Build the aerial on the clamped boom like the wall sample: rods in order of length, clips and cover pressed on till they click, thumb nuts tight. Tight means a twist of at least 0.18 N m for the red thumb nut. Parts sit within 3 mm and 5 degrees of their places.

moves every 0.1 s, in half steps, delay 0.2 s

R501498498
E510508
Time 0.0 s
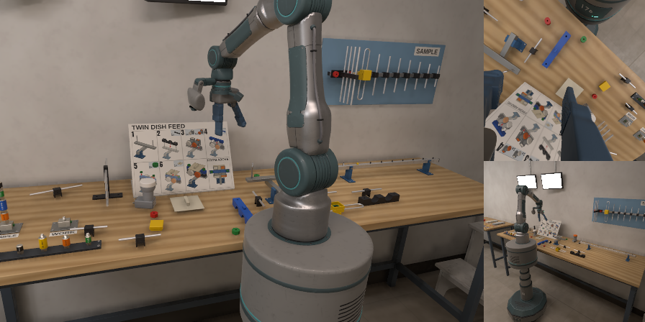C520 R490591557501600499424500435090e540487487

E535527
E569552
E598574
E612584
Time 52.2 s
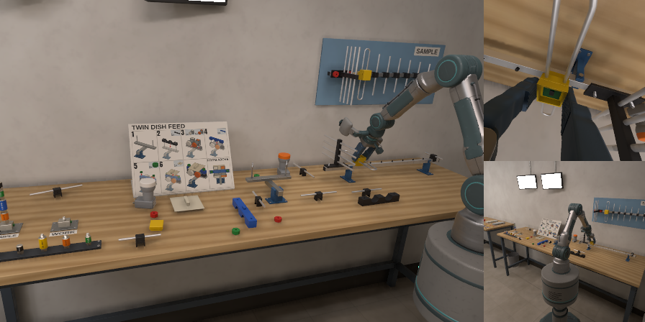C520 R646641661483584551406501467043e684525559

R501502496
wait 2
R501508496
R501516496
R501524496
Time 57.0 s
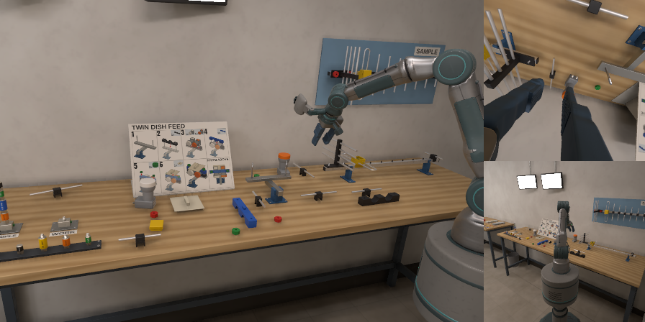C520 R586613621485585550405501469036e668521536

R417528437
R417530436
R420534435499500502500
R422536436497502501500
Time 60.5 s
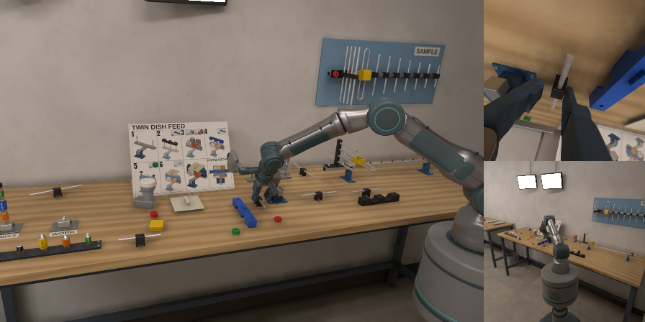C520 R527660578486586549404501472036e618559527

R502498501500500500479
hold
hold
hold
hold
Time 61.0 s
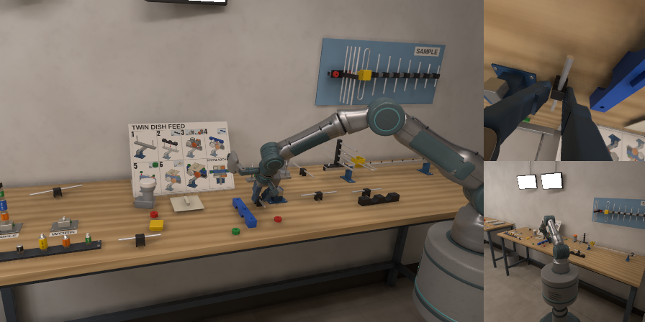C520 R527660578486586549404501472021e618560527

hold
R504496499500500500494
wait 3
R502474499499500502490
R504450501
R512426510500500500500
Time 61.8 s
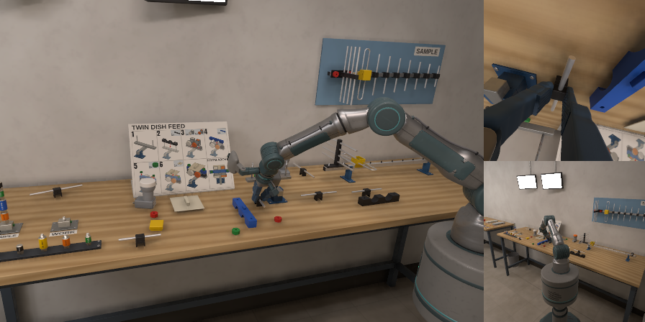C520 R527660578486586549404501472021e618560527

R521414520
R536408531
R552410540
R565418546
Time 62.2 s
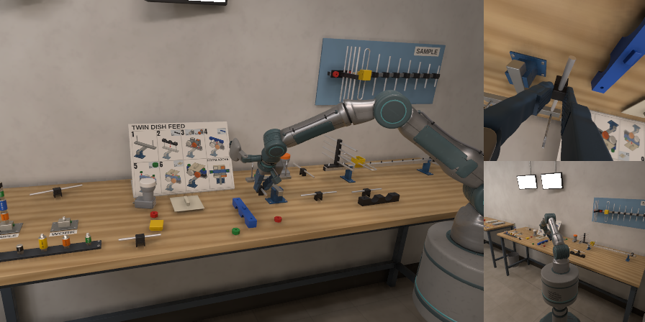C520 R528646580486586549404500471020e623552528

R573428547
R580436550
R584442551
R588450552
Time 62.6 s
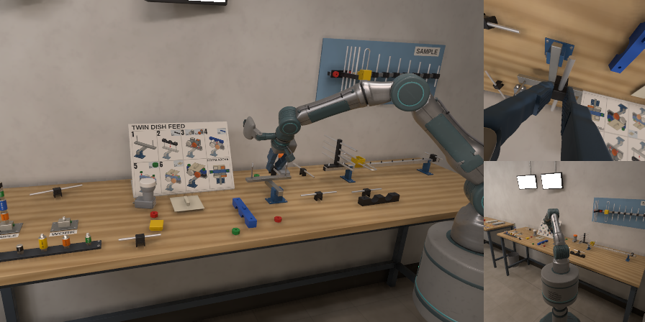C520 R541629589485586548404500471020e636539530

R590454553
R592458554
R594464553
R596468553
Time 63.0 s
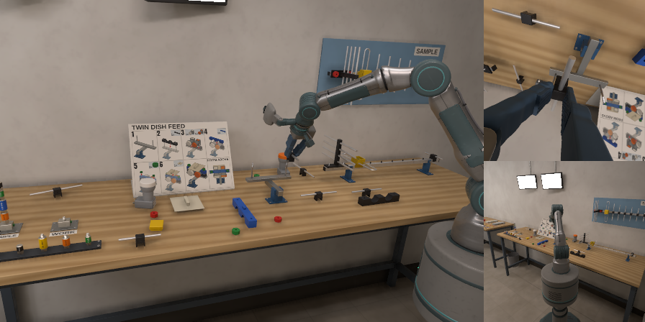C520 R560618601485586548404500471020e651528532

R596470553500500500500
R597474556
R597478555
R598480554501500498500
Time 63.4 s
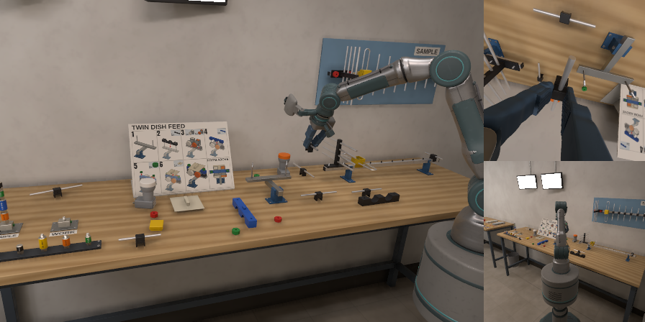C520 R580611612485586548404499471020e665521533

R598482552
R598484553500500500500
R598488553500498500500
R600490553
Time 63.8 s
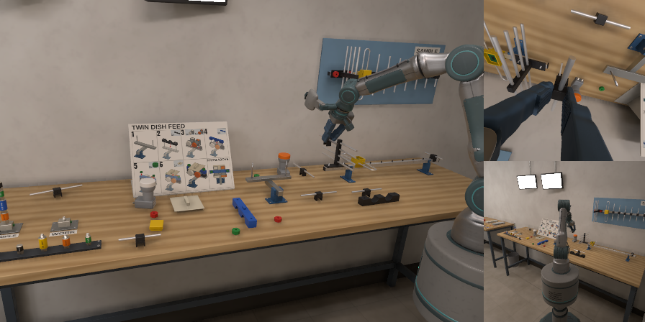C520 R601608624485586548404499470020e677517533

R600492553
R598494551503500499500
R598496551
R598498551
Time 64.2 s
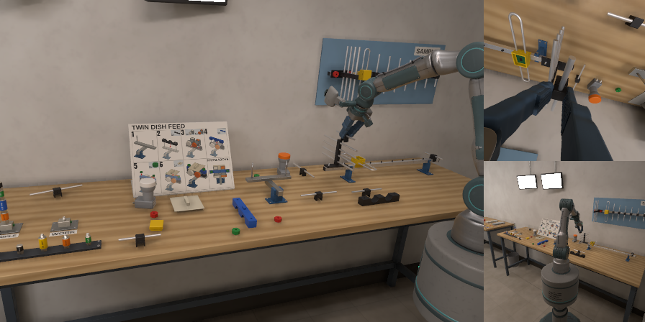C520 R622606636483587547405499469020e685515534

R600500553500500500500
R600504551
R598506550
R599510549501498498500
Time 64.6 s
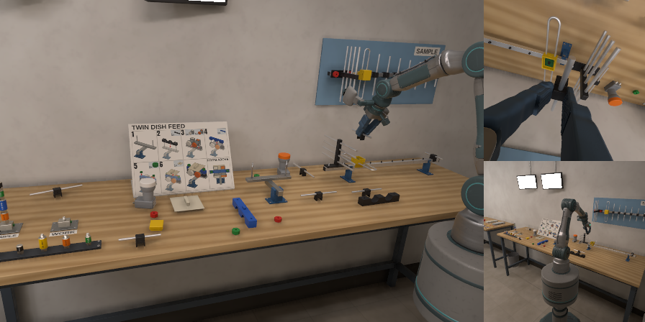C520 R644606647483586548405498469020e691515536

R598512551
R597514549
R597516548
R597518548
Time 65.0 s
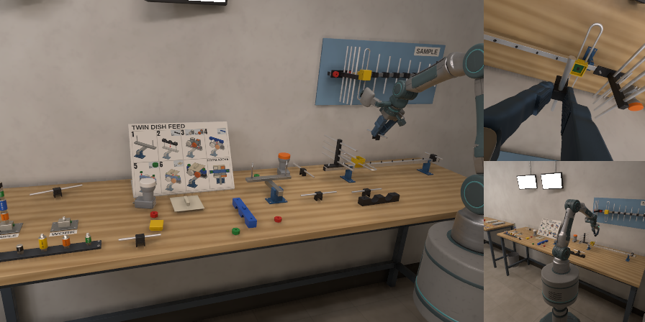C520 R665608659482586547406498467020e696516542

R595522547
R593526546501498498500
R593528546
R594534544502500501500
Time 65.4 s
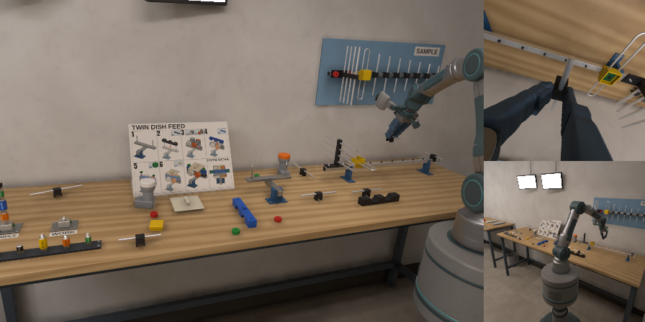C520 R686613670482586547406498467020e702520552

R592538544
R590542543
R585546541501500498500
R571546532
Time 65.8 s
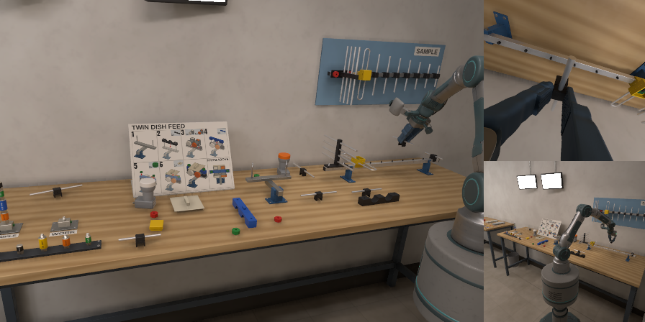C520 R707621680480586547406497466020e709526564

R556540526
R538528517
R526518510
R512508503
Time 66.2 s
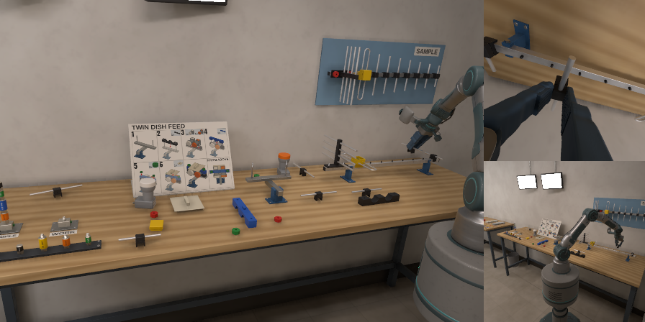C520 R723632688480586547406497466020e717535574

hold
hold
R500496496
hold
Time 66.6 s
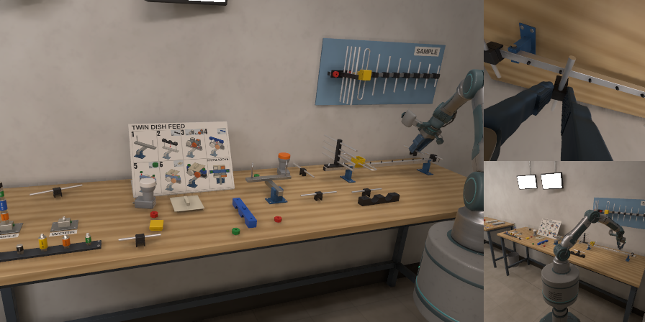C520 R726635690481586547406498466020e719537576

hold
R499496493
hold
hold
hold
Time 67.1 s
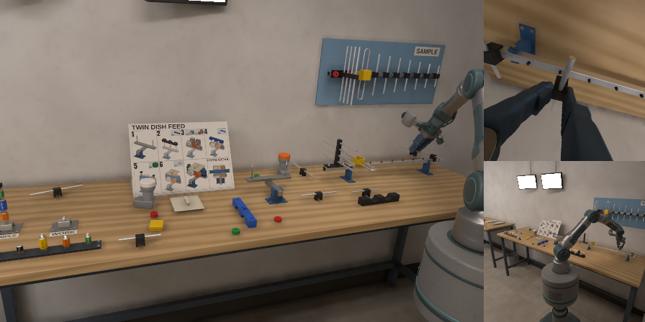C520 R726635690481586547406498466020e719537576

R504514500
R510530502497500501500
R510530502
R505518498500500500500
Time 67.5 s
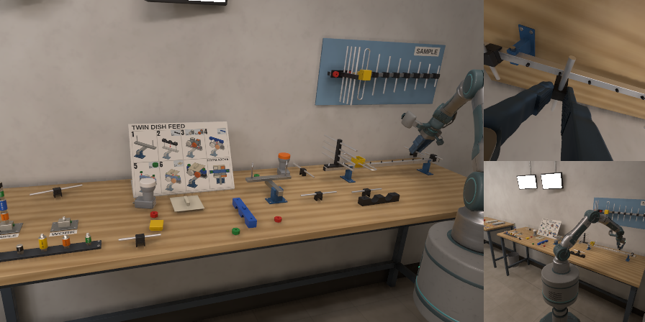C520 R727637690481586547406498466020e719537576

R500512496
R498512495
R499514497
R501512498
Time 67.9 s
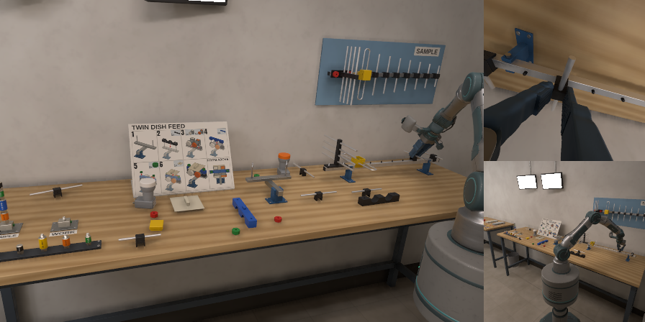C520 R728642690481587546406497466020e720540579

R499506497
hold
hold
R499508497
R499514497
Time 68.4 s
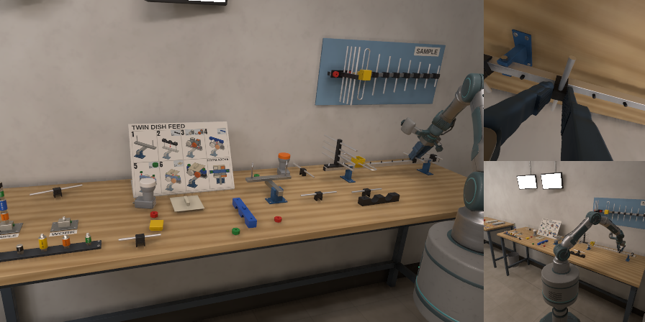C520 R728644690481586546406497466020e720541580

R499522497
R499530497
hold
R499528497
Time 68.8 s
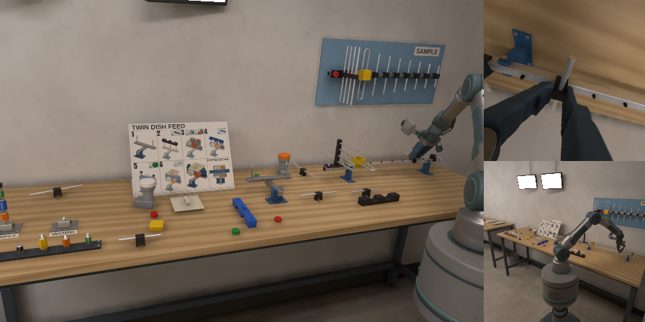C520 R728644690481586547406498466020e720541580

R499516497
R499504497
R499498497
R499494497
R499492497
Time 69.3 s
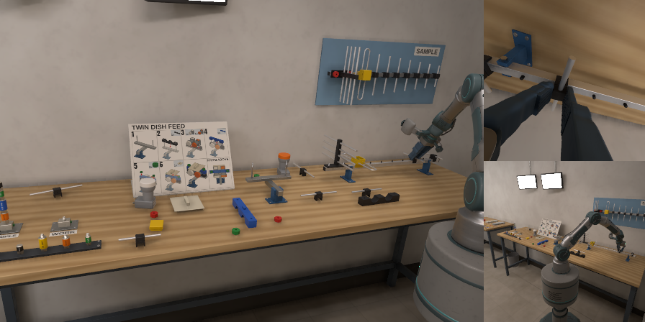C520 R728644690481586547406497466020e720541580

hold
hold
R499492497500500500513
hold
hold
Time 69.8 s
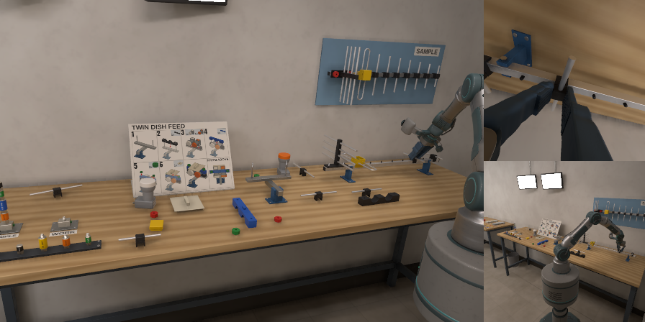C520 R728644690480586546406497466020e720541580

hold
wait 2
R498492495
R496486494
R497470492500498500500
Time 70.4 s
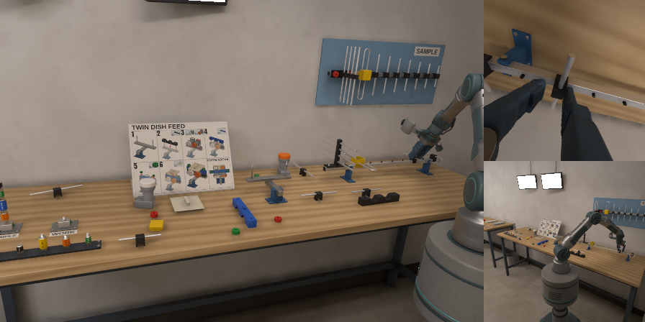C520 R727644690480587546406497466034e720541580

R497458483500496500503
R489460453500488500500
R474470419501478498500
R454480400501470498500
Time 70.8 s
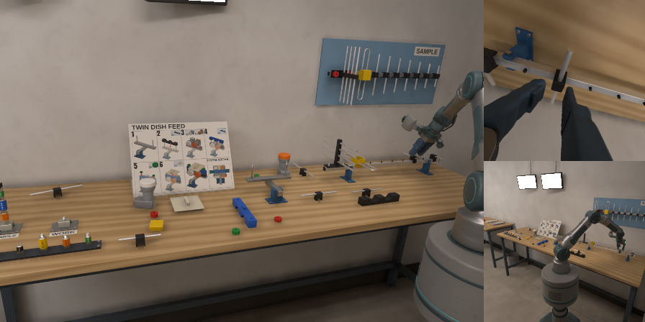C520 R727638689480587546407497465034e720538577

R437490398500462500500
R428498398498454499500
R425502401498448499500
R421502401498444499500
